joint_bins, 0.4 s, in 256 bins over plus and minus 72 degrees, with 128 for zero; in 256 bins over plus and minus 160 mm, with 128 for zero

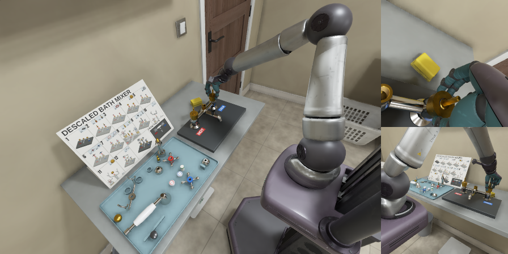R joints 51 36 37 97 -42 19 23, 592 -199 924, 0 0 -100, 97 -24 0, 33, tips 13 22 124, 24 70 125, 6 72 125, -10 43 56, -22 42 51. Torso joints 632. Base. Camera 121 470 1504, 50 -50 -71, -76 -65 -9

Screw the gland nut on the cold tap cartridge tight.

92 120 90 129 116 132 185 49 129 128 128 128 128 128 128 128 128 128 128 128 128 128 128 128 128 128 128
